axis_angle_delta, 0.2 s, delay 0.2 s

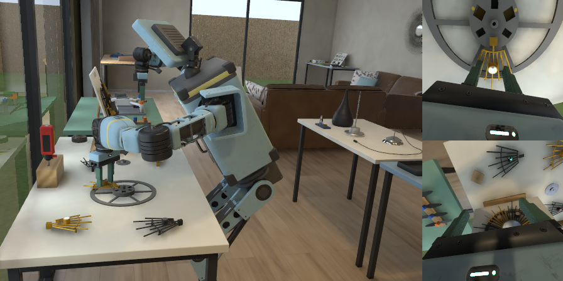R 321 -392 256, 0 0 -100, 0 100 0, 110. L 484 207 34, 1 -1 -100, 66 75 0, 45. Base. Camera 417 1639 598, -22 -94 -27, -98 21 5

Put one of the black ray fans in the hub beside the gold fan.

left position: 0.1 -0.2 1.9
base: 0.0 0.0 0.0
